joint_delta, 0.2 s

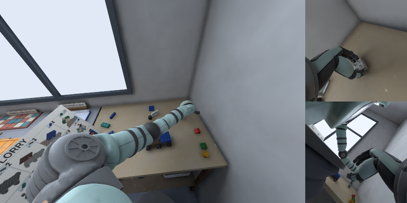R joints -33 33 -11 136 136 -58 -81, 198 -102 156, 29 82 -50, 17 47 87, 35, tips 13 16 104, 18 63 106, 4 64 105. L joints 53 12 -9 45 12 -83 85, 655 264 19, 0 0 -100, -72 -69 0, 27, tips 13 -19 104, 20 -58 105, 6 -59 105. Torso joints 283. Base. Head 40 35. Camera 104 56 623, 58 53 -63, 64 -77 -6

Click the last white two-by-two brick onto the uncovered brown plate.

R499500500501500500500499t500500500i500500500 L465505517595525446470485t501484496i499509497m500507497 B500500500
